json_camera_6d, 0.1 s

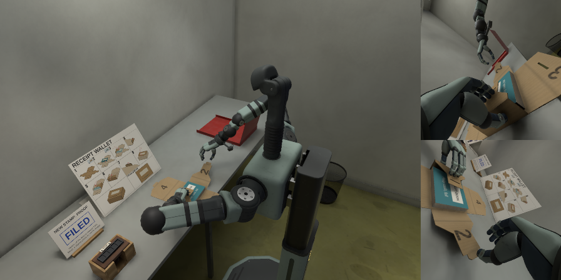R -16 100 1580, -13 81 57, -98 -3 -18, 31, tips 13 20 105, 18 67 105, 3 60 106, -11 61 102. L -121 289 1402, 12 48 87, -16 87 -46, 44, tips 12 -11 104, 18 -67 105, 4 -68 105, -10 -68 102. Base. Camera 1061, -3 -83 -56
{"right": {"position": [-0.016, 0.100, 1.580], "rotation": [0.127, 0.580, -0.804, -0.984, -0.032, -0.178], "gripper": 0.031, "thumb": [0.013, 0.020, 0.105], "index": [0.018, 0.067, 0.105], "middle": [0.003, 0.060, 0.106], "ring": [-0.011, 0.061, 0.102]}, "left": {"position": [-0.121, 0.289, 1.402], "rotation": [0.981, 0.084, -0.177, -0.158, 0.873, -0.461], "gripper": 0.044, "thumb": [0.012, -0.011, 0.104], "index": [0.018, -0.067, 0.105], "middle": [0.004, -0.068, 0.105], "ring": [-0.010, -0.068, 0.102]}, "base": [0.000, 0.000, 0.000]}

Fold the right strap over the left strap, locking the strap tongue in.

{"right": {"position": [-0.013, 0.098, 1.584], "rotation": [0.296, 0.539, -0.789, -0.940, 0.017, -0.341], "gripper": 0.024, "thumb": [0.013, 0.021, 0.105], "index": [0.018, 0.059, 0.105], "middle": [0.003, 0.058, 0.105], "ring": [-0.011, 0.058, 0.102]}, "left": {"position": [-0.121, 0.289, 1.402], "rotation": [0.981, 0.083, -0.177, -0.157, 0.873, -0.462], "gripper": 0.043, "thumb": [0.013, -0.011, 0.104], "index": [0.018, -0.068, 0.105], "middle": [0.004, -0.067, 0.105], "ring": [-0.010, -0.068, 0.102]}, "base": [0.000, 0.000, 0.000]}
